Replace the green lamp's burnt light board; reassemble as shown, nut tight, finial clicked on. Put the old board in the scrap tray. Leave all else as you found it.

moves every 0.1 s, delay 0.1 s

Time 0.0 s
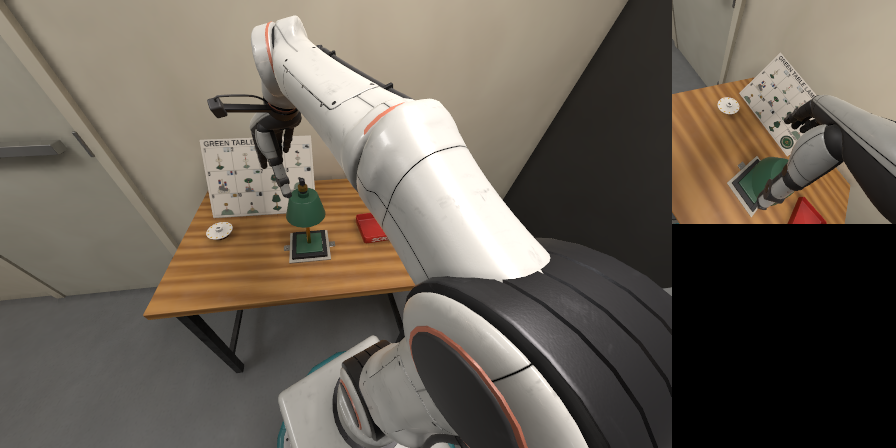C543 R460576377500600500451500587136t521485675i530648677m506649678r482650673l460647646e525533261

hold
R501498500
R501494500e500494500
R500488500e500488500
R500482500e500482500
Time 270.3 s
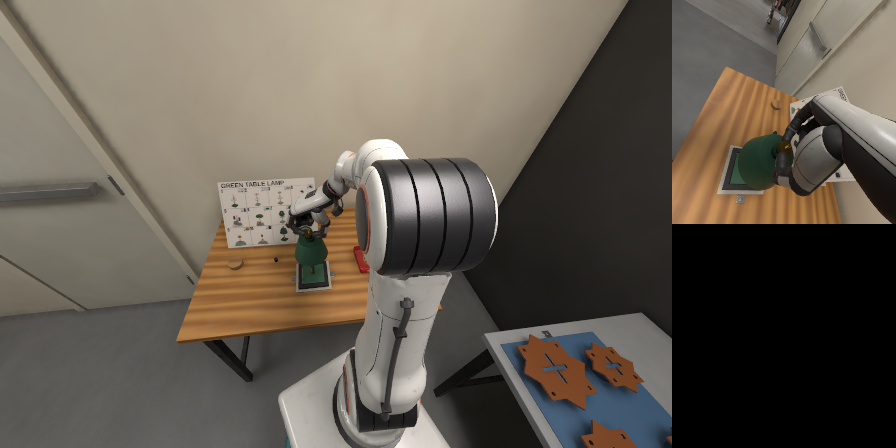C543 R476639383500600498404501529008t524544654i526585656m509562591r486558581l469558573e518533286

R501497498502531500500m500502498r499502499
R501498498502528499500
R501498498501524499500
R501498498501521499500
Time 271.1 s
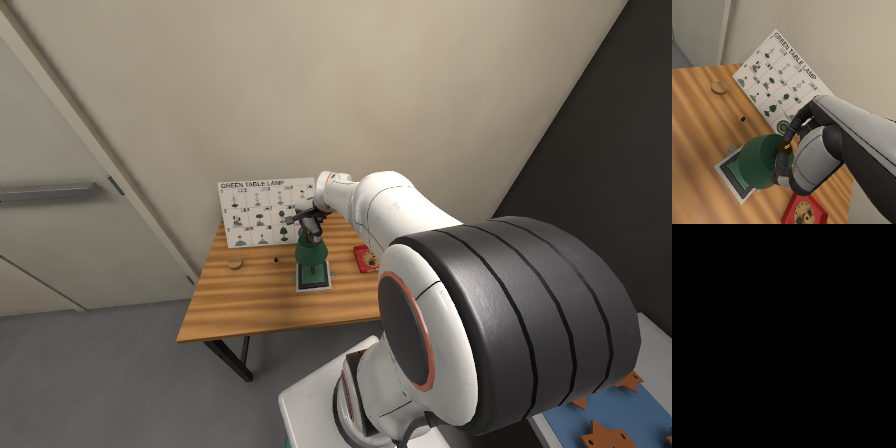C543 R477639382499600499453500588009t524544654i526585656m509564589r486560580l469559572e521532265

R500499498500514499500
R500499499500514499500
R501499499500515499500t503514494r500501499
R501499499500516499500
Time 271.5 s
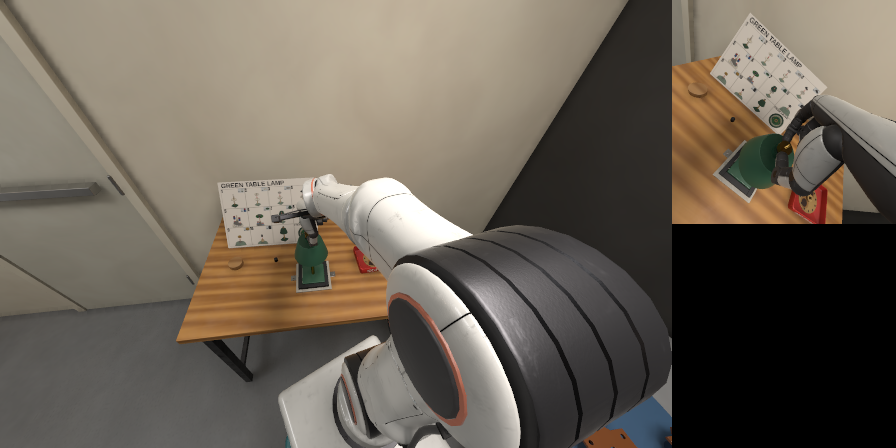C543 R477639382499600500473500596009t524544654i526585656m509564589r486560580l469559572e523533264

R500499498500517500500
R500499498500520500500
R501499498499524499500
R501500499499529499500
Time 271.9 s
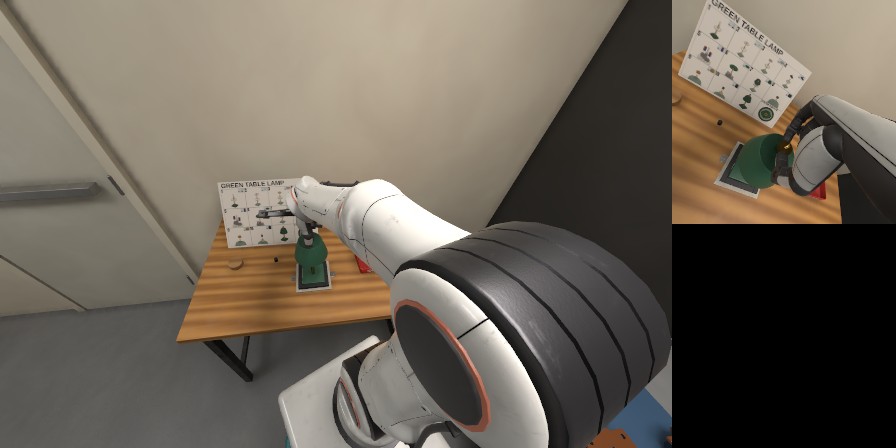C543 R477639382499600500500500600009t524544654i526585656m509564589r486561579l469559572e524533264

R500500499500535499500
R499500498499542499500
R499500498498547499500
R499501499498550499500
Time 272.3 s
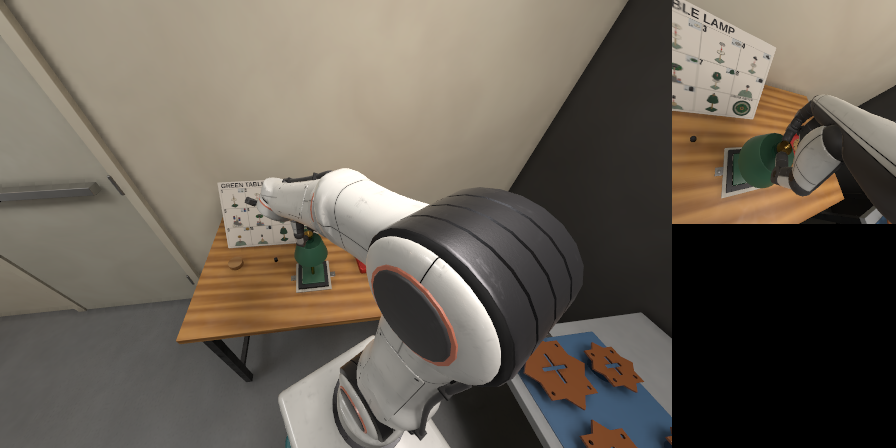C543 R477638382499600501550500586009t524544654i526585656m509564589r486561579l469559572e519532274

R499501498498552499500i502487494
R499501498498553499500
R498501498497553499500
R498501498497552500500
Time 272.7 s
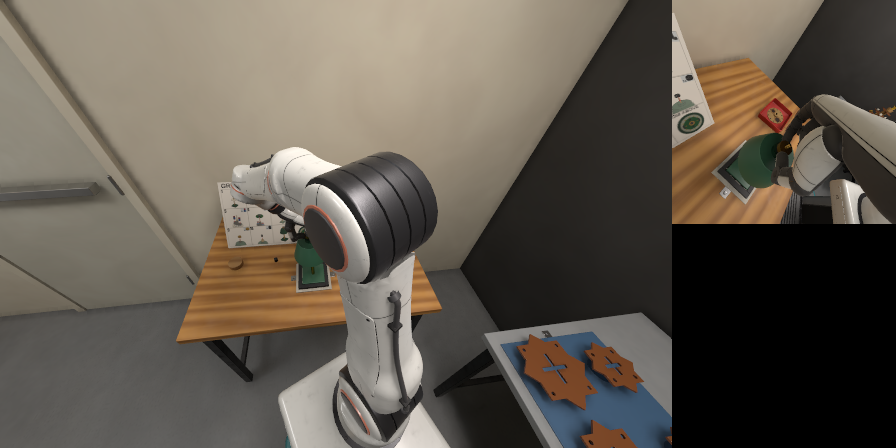C543 R477638382500600502597500526009t524544654i526585656m509564589r486561579l469559572e505535292

R498501499498553501500
R499501499498553501500
R499501499498552501500
R499500499498548501500t505514494
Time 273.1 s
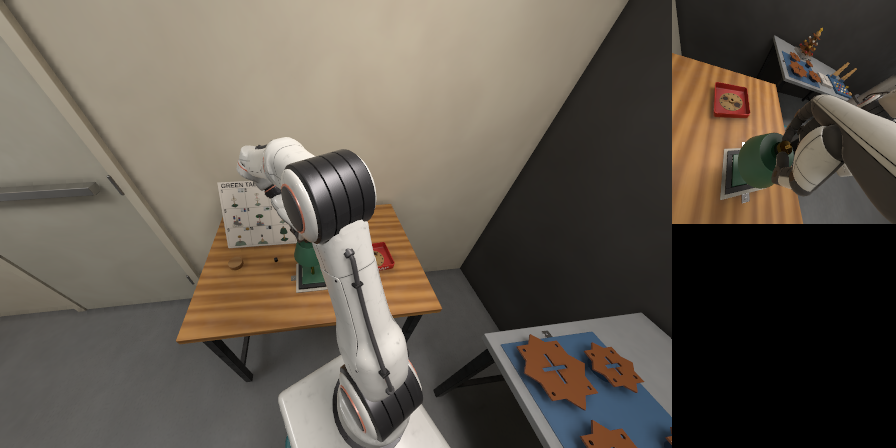C543 R477638381501600502586500449009t523545654i526585656m509564589r486561579l469559572e497543310

R499500500498542502500
R499500500499527502500
hold
R500499498500502502500
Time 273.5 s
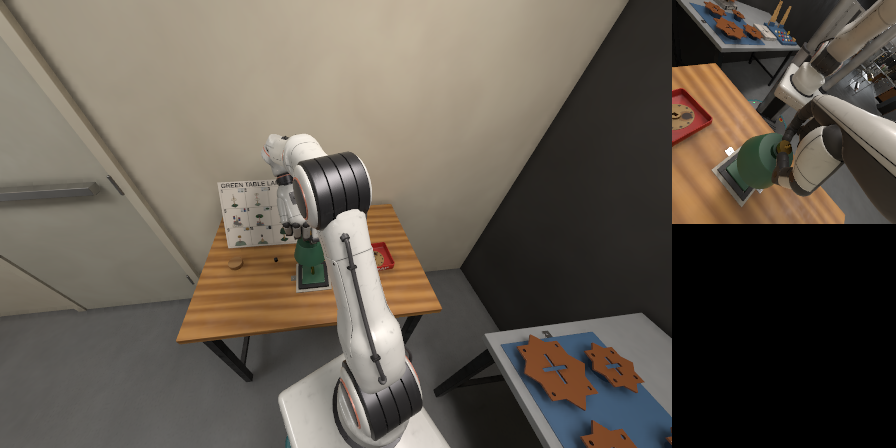C543 R476638381501600500542500409009t523544654i526585656m509564589r486561579l469559572e498548319

hold
R500500499500500501500
Rt506515494
R500499499500505500500
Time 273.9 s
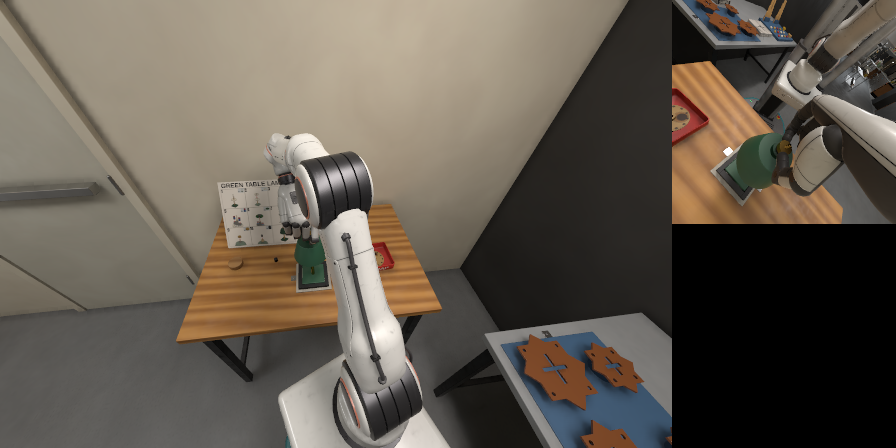C543 R476638381500600500541500409009t523544654i526585656m509564589r486561579l469559572e499548320

R500499499500512500500i502487494
R500499499500516501500t506516493
R500499499500517501500
R500499499500512501500
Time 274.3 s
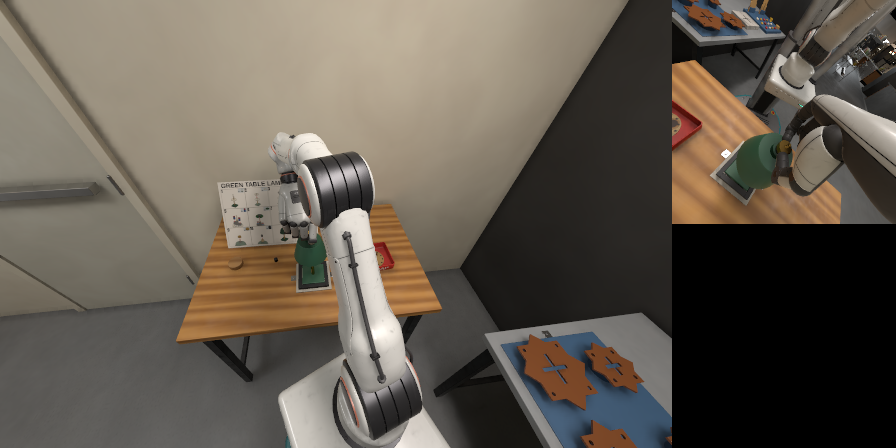C543 R476638381501600500528500404009t523544654i526585656m509564589r486561579l469559572e500548321

hold
hold
R501499499501511500500
R501499499500522500500t506517493i501485493
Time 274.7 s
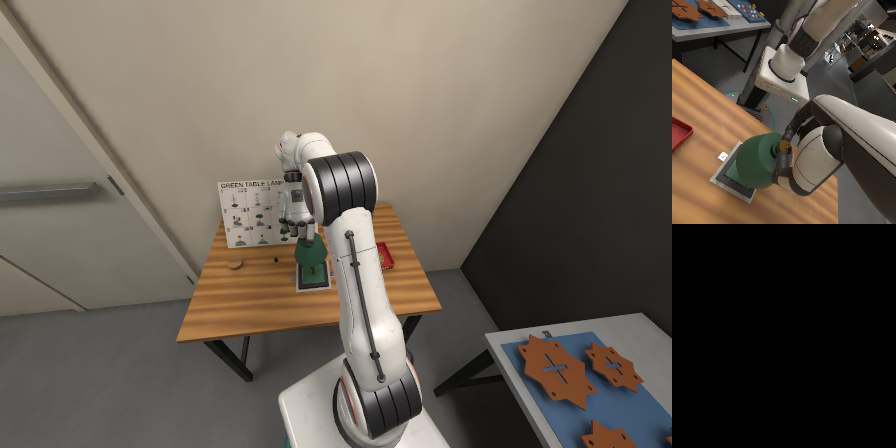C543 R476638381500600499518499402009t523544654i526585656m509564589r486561579l469559572e501548321

R501499500500526501500
R501499500500524501500
R501498499501515501500
hold
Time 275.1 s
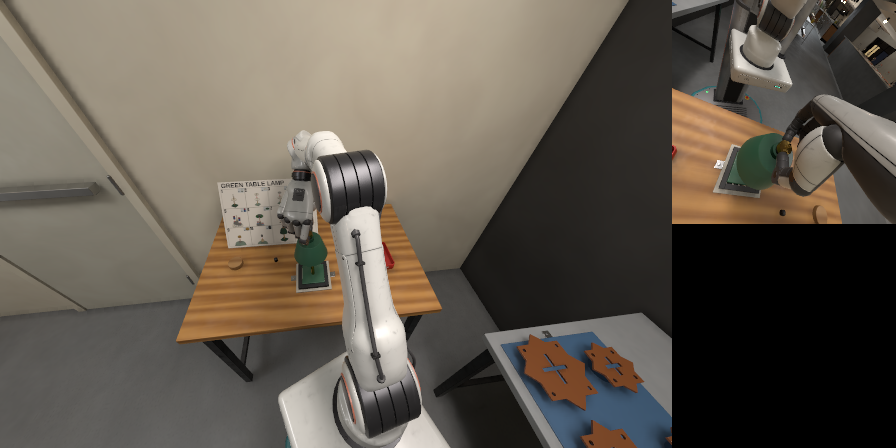C543 R476639382501600499484499401009t523544654i525585656m509564589r486561579l469559572e505548321

hold
hold
Rt504509497i501493497
Rt499500500i500499500
Rt500499500i500501500
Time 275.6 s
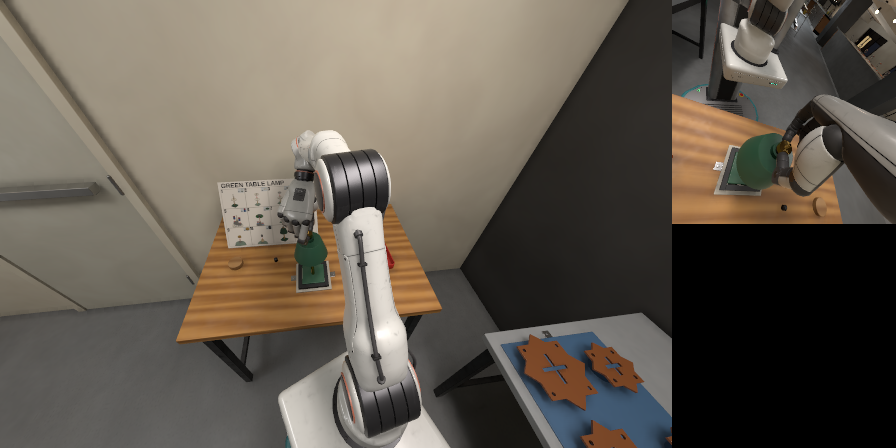C543 R476638382500600500480500402009t523544654i525585656m509564589r486561579l469559572e506547321

Rt501499500i500502500
Rt502499499i500502499
Rt501498499i500502499
Rt501496500i499507500m500498506r500498505l501498505
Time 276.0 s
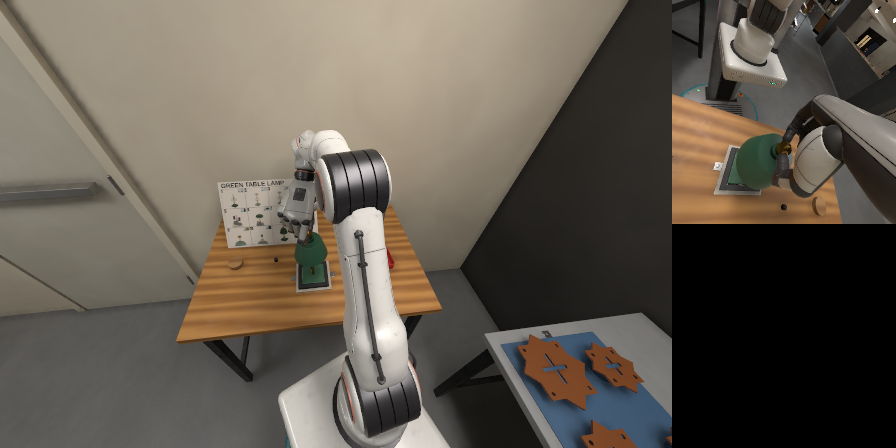C543 R476638382500600500480500402013t522541654i525587656m509564589r486561579l469559572e506547321

Rt501496500i499506500m500497510l500498505
Rt501498501m500498512r500498510l501498508
Rt501502500m500500509r500498507l501499506
Rm499501506r500500505l500500504
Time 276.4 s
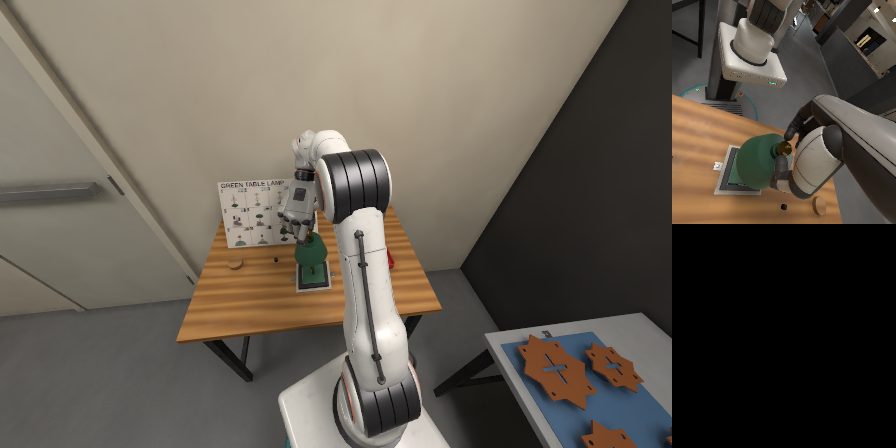C543 R476638382500600500480500402019t523537654i524594656m509561598r486559585l469557577e506547321

Rt501502500m499500504r500500503l500500502
Rr500500503l500500502
Rl501499503
Rr500499502
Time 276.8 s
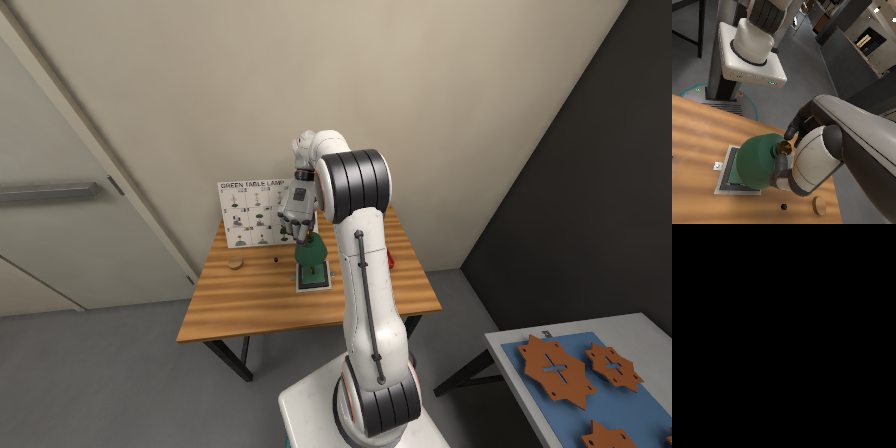C543 R476638382500600500480500402016t524540654i524594656m508561605r486558591l469556582e506547321

Rt500499500i500501500
hold
R500496499
R501490499500499500500t500499500
R501487499500492500500
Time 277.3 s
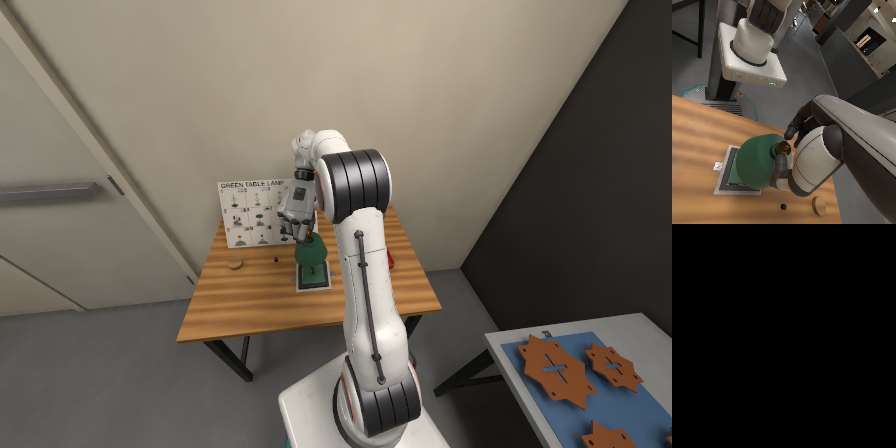C543 R476637382500600500480500402018t524539654i524595656m508561605r486557593l470556584e506547320

R500490499500481500500
R499494499500474500500
R500495499500471499500
R500495498500471499500
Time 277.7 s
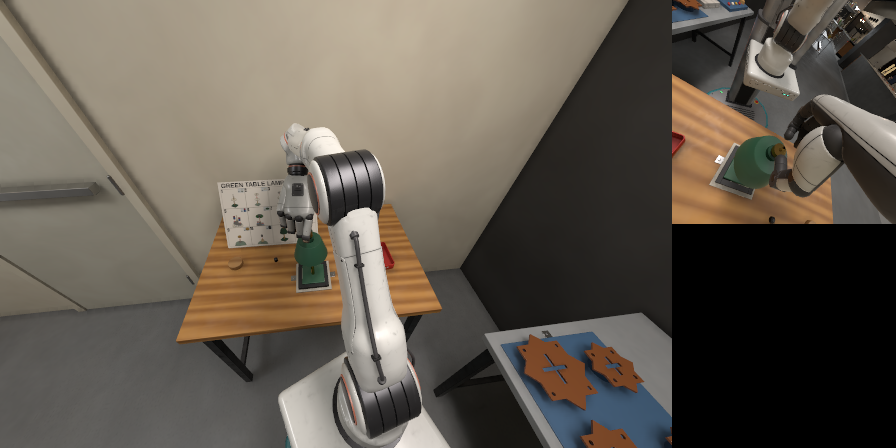C543 R476633382499600500509500400018t524539654i524595656m508561605r486557593l470556584e503547320

R500494498500471499500
R500494499500471499500
R500495499500471499500
R500495499500471499500
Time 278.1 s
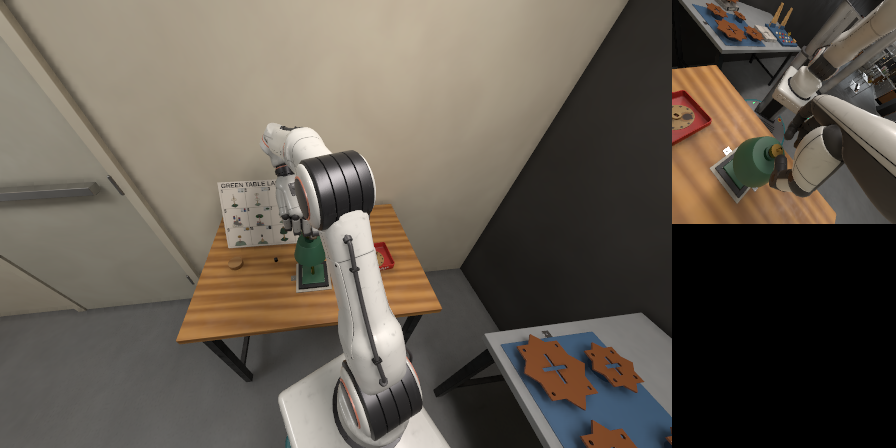C543 R476631382499600500551501414018t524539654i524595656m508561605r486557593l470556584e499546318

R501495499500471499500
R501494499500471499500
R501492499501471499500
R496488501501476499500t500502500i500499500
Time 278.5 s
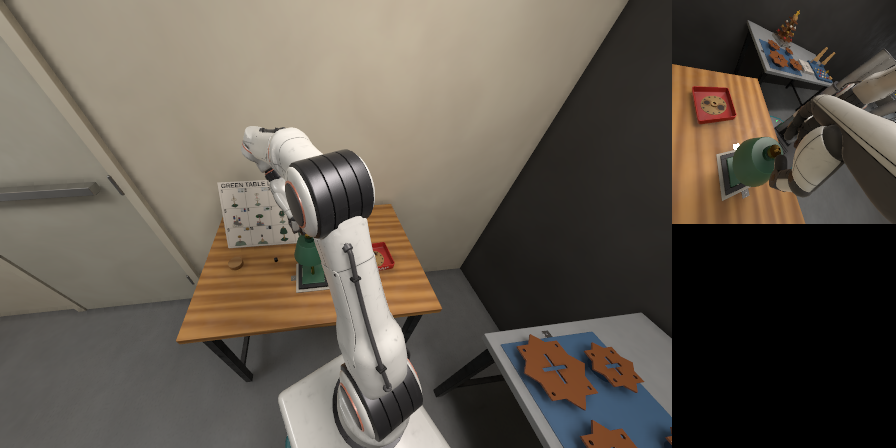C543 R476628382499600499583500444018t524539654i524595656m508561605r486557593l470556584e498543311

R487482505500484499500t500506498i500494498m500500498r500500498l500500498
R475484511500489500500t500502500i500499500m500500501r500500501l501500500
R464495517500490500500t501506498i501494498m500500498r500500498l500500498
R459508520501490500500t500498501i500501501m500501502r500500501l500500501
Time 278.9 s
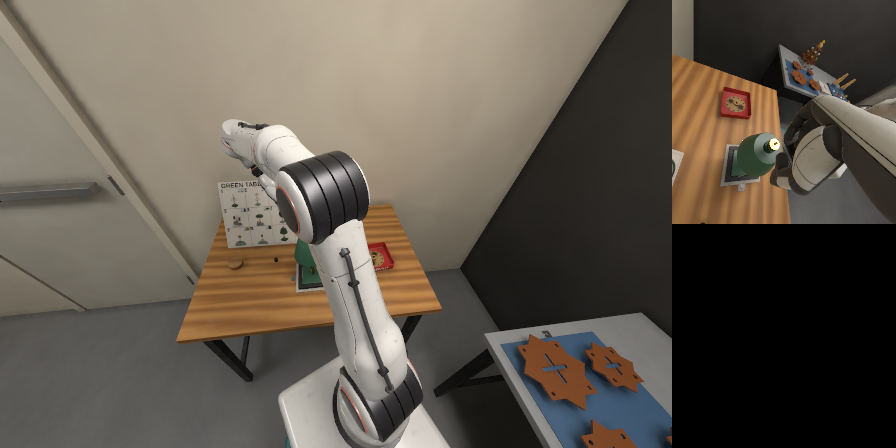C543 R468622385500600499594500466013t524542654i524593656m508561604r486557593l470556584e495543309

R458519520501491500500t500501500i500497500m500501500r500500499l500500499
R462526517501492501500t499497501i499502501m500501502r500500502l501500502
R466533516501493501500t500498501
R472538514501493501500m500500501
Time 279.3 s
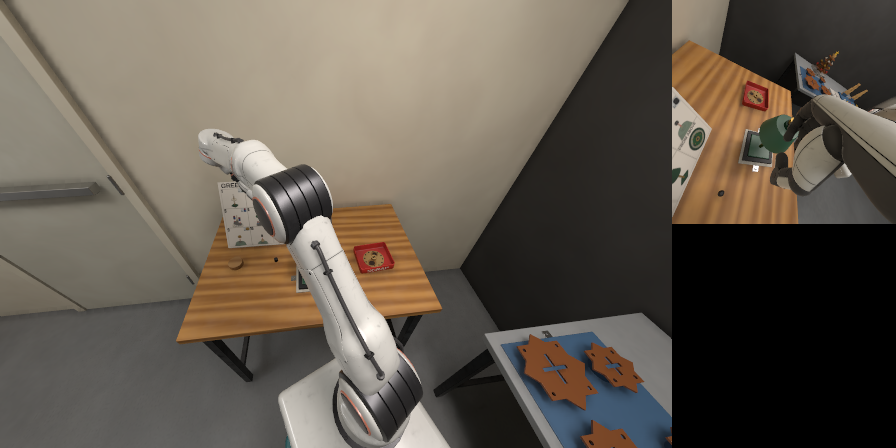C543 R451631394501600499598499479013t524542654i524592656m509562605r486557593l470555584e484552317

R475542512501494502500
R480544509501495502500
R484546508501495502500
R487548506502495502500
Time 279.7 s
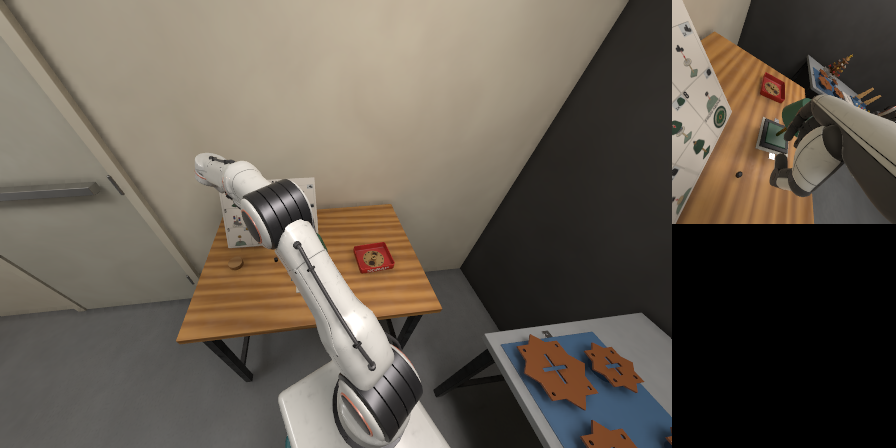C543 R440650399501600499599498488015t524541655i524593656m509562605r486557594l470555585e475563324

R490548505502496501500
R493549503501497501500
R495550503501497502500
R497547502
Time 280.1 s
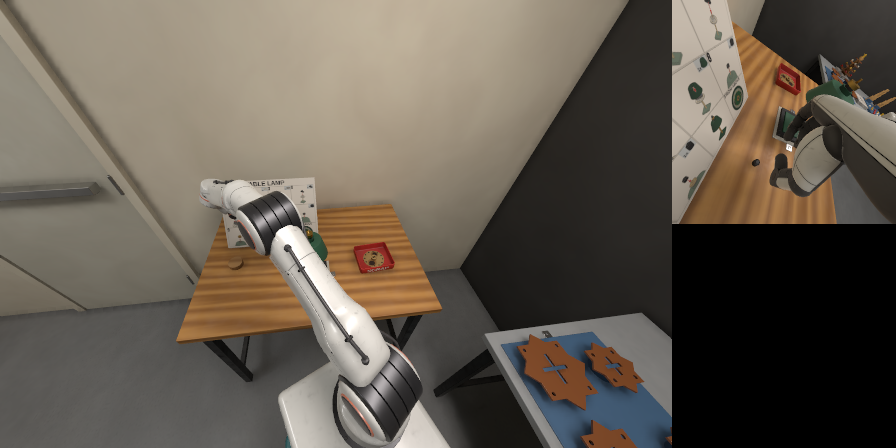C543 R436671401501600499600499494015t524541655i524593656m509562605r486557594l470555585e469572328

R499543500
R501533499
R501518499500500501500
R501506500
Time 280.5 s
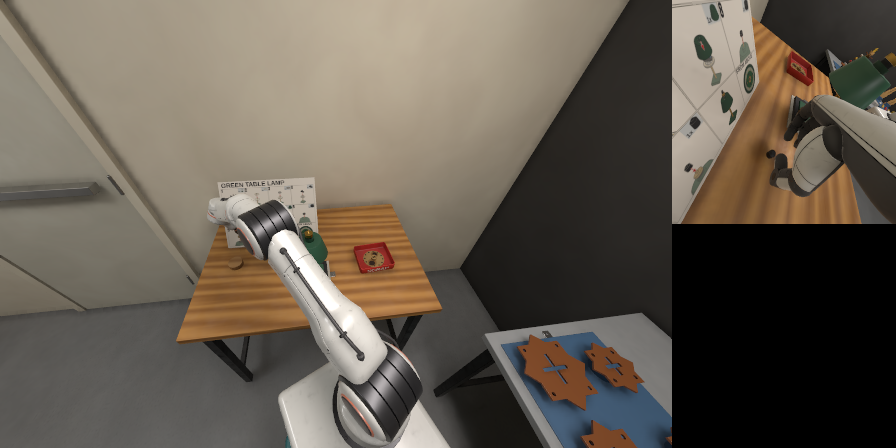C543 R435688401501600500600499495015t524541655i524593656m509562605r486557594l470555585e466579331

hold
hold
hold
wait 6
R501506501
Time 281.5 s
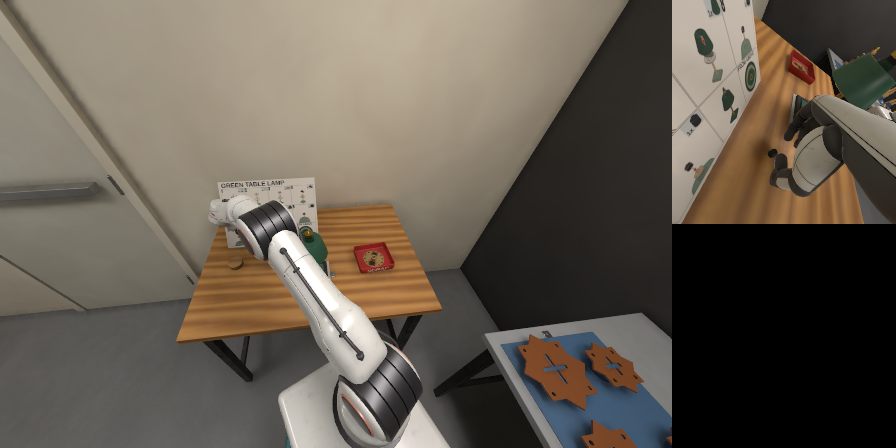C543 R435689401500600500600500495015t524541655i524593656m509562605r486557594l470555585e465580331

R501514502
R501517501
R501513500
R501512499
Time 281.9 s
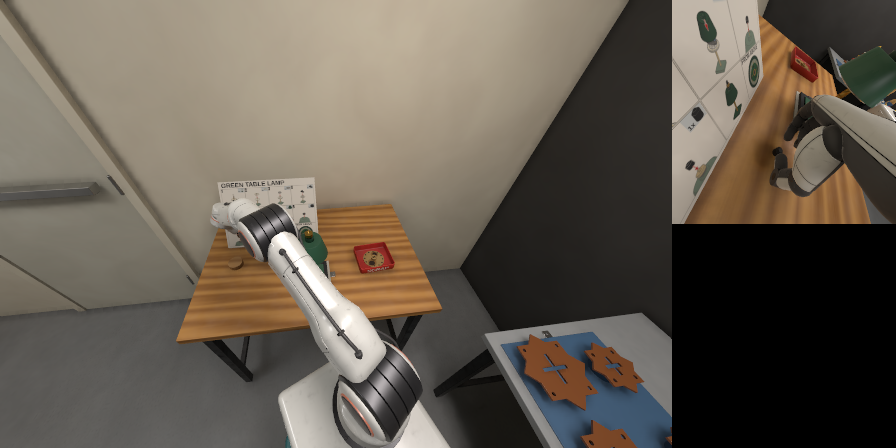C543 R435694402500600499600500495015t524541655i524593656m509562605r486557594l470555585e465583332

R501511499
R501506500
R501501500
Rt500504500i500498501
